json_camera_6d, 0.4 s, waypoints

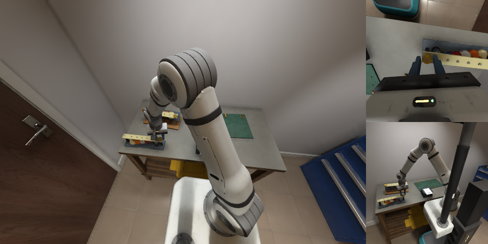R -143 101 759, 0 64 77, -100 8 -6, 31. Base. Head 8 51. Camera 746, 0 -63 -77
{"arm": {"position": [-0.143, 0.101, 0.759], "rotation": [0.099, 0.768, -0.633, -0.995, 0.079, -0.059], "gripper": 0.031}, "base": [0.000, 0.000, 0.000], "head": [0.133, 0.885]}

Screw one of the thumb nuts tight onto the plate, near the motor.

{"arm": {"position": [-0.143, 0.101, 0.759], "rotation": [0.099, 0.768, -0.633, -0.995, 0.079, -0.059], "gripper": 0.002}, "base": [0.000, 0.000, 0.000], "head": [0.131, 0.885]}
